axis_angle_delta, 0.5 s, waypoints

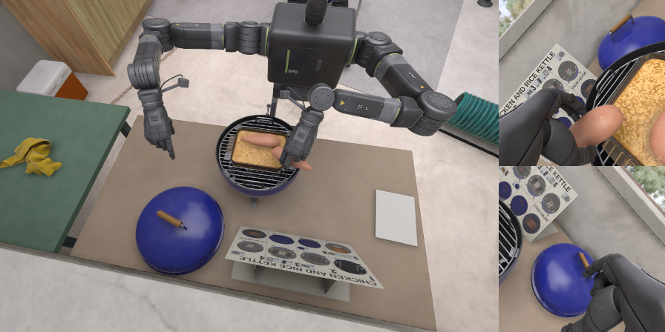R 491 -394 303, 0 0 -100, 94 34 0, 57, tips 15 -2 124, 15 96 126, 7 44 74, -10 40 66, -22 39 59. L 446 -5 258, 2 -1 -100, -94 35 -2, 44, tips 15 -17 124, 24 -77 125, 6 -75 125, -10 -43 56, -22 -42 51. Base. Camera 858 -40 973, -44 -12 -89, -20 98 -3

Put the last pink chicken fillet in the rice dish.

right position: 0.0 -0.1 -0.1; gripper: 5.7; thumb: 0.0 0.1 0.0; index: 0.0 -0.1 0.0; middle: 0.0 0.0 0.0; ring: 0.0 0.0 0.0; little: 0.0 0.0 0.0
left position: -1.1 -11.0 -0.5; rotation: 0.00 -0.02 1.00 19.9; gripper: 2.9; thumb: 0.1 -1.2 -0.2; index: 0.0 0.7 -0.1; middle: -0.1 0.5 -0.1; ring: 0.0 0.1 0.0; little: 0.0 0.0 0.0
base: 0.0 0.0 0.0
